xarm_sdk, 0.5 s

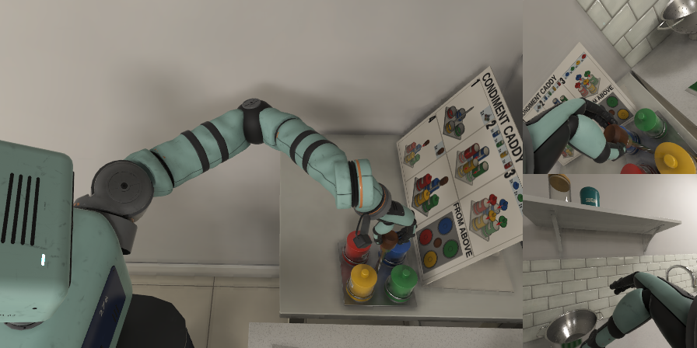R 461 -208 347, 68 53 -51, 72 -58 37, 81, tips 13 -10 103, 18 89 104, 3 89 105. L 565 262 153, 0 0 -100, -96 -29 0, 26, tips 12 -19 104, 20 -58 105, 5 -59 105. Base. Camera 387 -188 874, -9 63 -77, 99 13 -2
right.set_servo_cartesian([461.1, -207.8, 346.6, 144.1, -51.0, 80.6])
right.set_gripper_position(850)
right.move_thumb(12.6, -10.3, 103.3)
right.move_index(17.8, 89.0, 104.3)
right.move_middle(3.4, 89.5, 105.3)
left.set_servo_cartesian([564.5, 262.3, 153.2, -180.0, -0.2, -73.1])
left.set_gripper_position(279)
left.move_thumb(12.5, -19.5, 104.3)
left.move_index(20.3, -57.6, 105.3)
left.move_middle(5.3, -59.4, 105.0)
base.move(0.0, 0.0, 0.0)

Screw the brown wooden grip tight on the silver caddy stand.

right.set_servo_cartesian([460.6, -206.4, 347.0, 144.0, -51.0, 80.7])
left.set_servo_cartesian([564.3, 263.4, 152.4, -180.1, 0.1, -126.0])
left.set_gripper_position(112)
left.move_thumb(13.3, -30.0, 102.3)
left.move_index(19.8, -53.4, 104.1)
left.move_middle(5.2, -54.9, 103.9)
base.move(0.1, 0.0, 0.0)
